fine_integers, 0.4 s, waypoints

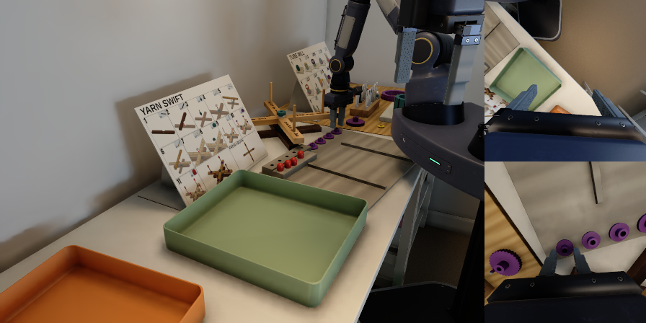R 195 -495 45, 0 1 -100, 89 46 0, 32. L 419 324 404, 0 0 -100, 0 100 0, 110. Base. Camera 749 803 540, -13 -90 -42, -99 16 -3
19488,-49453,4489,-16269,-26855,-77,3225,41919,32387,40446,0,-31396,1,11000,0,0,0

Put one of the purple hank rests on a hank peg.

19438,-49416,3090,-16273,-26848,-83,3225,41907,32406,40444,1,-31397,-11,11000,-18,-16,2
